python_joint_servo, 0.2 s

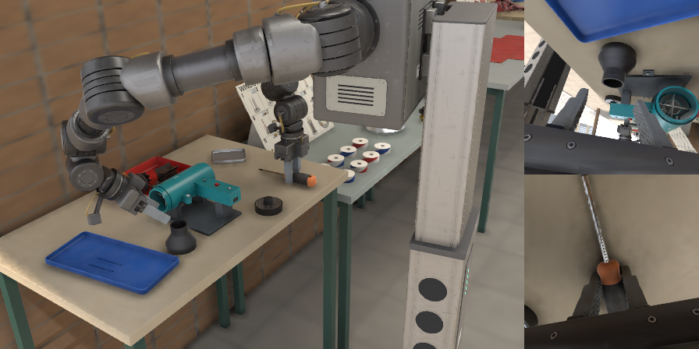R joints 68 32 -117 110 -58 -30 -5, 358 -230 13, -1 0 -100, -20 -98 0, 28. L joints 81 31 -124 67 -45 52 9, 498 234 113, -41 -57 -71, 82 -57 -1, 64. Torso joints 884. Base. Camera -276 1201 791, 41 -80 -44, -90 -44 -4
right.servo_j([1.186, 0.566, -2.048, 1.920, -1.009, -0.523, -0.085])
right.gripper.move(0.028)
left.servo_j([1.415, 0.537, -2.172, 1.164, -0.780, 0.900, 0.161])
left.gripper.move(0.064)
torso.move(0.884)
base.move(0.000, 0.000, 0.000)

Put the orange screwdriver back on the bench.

right.servo_j([1.185, 0.563, -2.048, 1.920, -1.011, -0.524, -0.081])
right.gripper.move(0.044)
